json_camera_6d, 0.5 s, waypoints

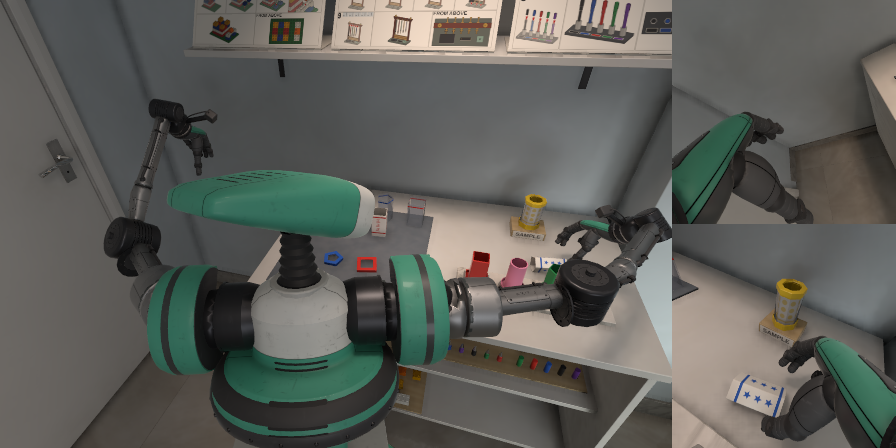R 643 73 1043, -39 70 59, 15 -59 79, 66, tips 15 6 124, 24 87 126, 6 87 125, -10 40 66, -22 39 59. L -398 -186 1130, 5 81 59, 1 59 -81, 96, tips 15 12 123, 21 -106 124, 4 -106 125, -13 -107 122, -28 -104 102. Base. Camera 784, -5 -81 -59
{"right": {"position": [0.643, 0.073, 1.043], "rotation": [-0.909, -0.397, -0.125, 0.148, -0.589, 0.794], "gripper": 0.066, "thumb": [0.015, 0.006, 0.124], "index": [0.024, 0.087, 0.126], "middle": [0.006, 0.087, 0.125], "ring": [-0.010, 0.040, 0.066], "little": [-0.022, 0.039, 0.059]}, "left": {"position": [-0.398, -0.186, 1.130], "rotation": [0.999, -0.048, -0.019, 0.013, 0.588, -0.809], "gripper": 0.096, "thumb": [0.015, 0.012, 0.123], "index": [0.021, -0.106, 0.124], "middle": [0.004, -0.106, 0.125], "ring": [-0.013, -0.107, 0.122], "little": [-0.028, -0.104, 0.102]}, "base": [0.000, 0.000, 0.000]}

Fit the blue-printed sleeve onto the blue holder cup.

{"right": {"position": [0.633, 0.113, 1.074], "rotation": [-0.909, -0.397, -0.125, 0.148, -0.589, 0.794], "gripper": 0.066, "thumb": [0.015, 0.006, 0.124], "index": [0.024, 0.087, 0.125], "middle": [0.006, 0.087, 0.125], "ring": [-0.010, 0.040, 0.066], "little": [-0.021, 0.039, 0.059]}, "left": {"position": [-0.398, -0.186, 1.130], "rotation": [0.999, -0.048, -0.019, 0.013, 0.588, -0.809], "gripper": 0.096, "thumb": [0.015, 0.012, 0.123], "index": [0.021, -0.106, 0.124], "middle": [0.004, -0.106, 0.125], "ring": [-0.013, -0.107, 0.122], "little": [-0.028, -0.104, 0.102]}, "base": [0.000, 0.000, 0.000]}
